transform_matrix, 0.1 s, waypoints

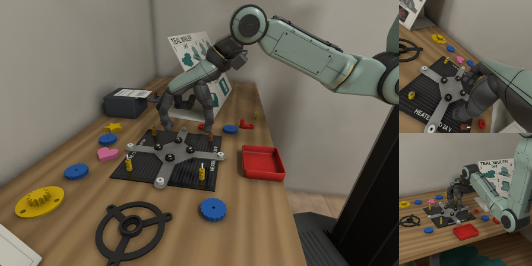R 557 -104 78, 0 0 -100, 95 -31 0, 81, tips 20 3 149, 30 103 150, 8 104 150, -13 48 80. Camera 611 375 317, -16 -86 -48, -99 17 2
matrix: 0.309 0.951 0.001 0.557 0.951 -0.309 0.004 -0.104 0.004 -0.001 -1.000 0.078; gripper: 0.081; thumb: 0.020 0.003 0.149; index: 0.030 0.103 0.150; middle: 0.008 0.104 0.150; ring: -0.013 0.048 0.080

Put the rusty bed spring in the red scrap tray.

matrix: 0.301 0.953 0.010 0.510 0.954 -0.301 -0.001 -0.130 0.002 0.010 -1.000 0.077; gripper: 0.038; thumb: 0.020 0.026 0.149; index: 0.030 0.082 0.150; middle: 0.008 0.082 0.150; ring: -0.013 0.049 0.079
